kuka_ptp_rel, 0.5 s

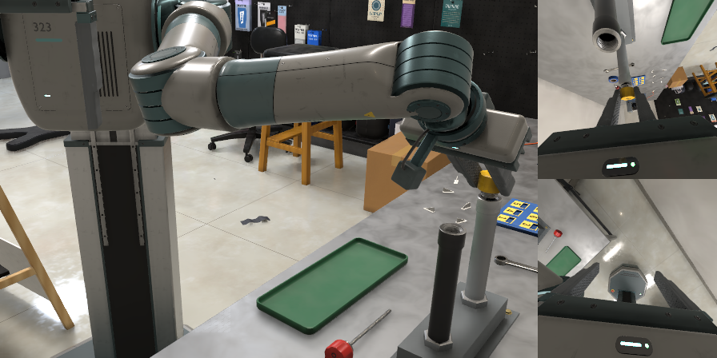R joints 113 2 -90 74 -68 97 -107, 596 90 326, 0 0 -100, 0 -100 0, 128. L joints 85 -4 76 67 52 86 72, 548 653 225, -56 52 -64, -69 -73 1, 31. Torso joints 700. Camera 1237 354 506, -93 1 -37, 1 100 0

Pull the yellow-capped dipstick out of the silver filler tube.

R: PTP_REL {A1 0.01, A2 0.06, A3 0.01, A4 0.11, A5 0.00, A6 -0.02, A7 0.06}
L: PTP_REL {A1 3.02, A2 0.53, A3 -1.63, A4 -1.02, A5 -1.70, A6 1.98, A7 -1.95}
L: GRIP(0.4)
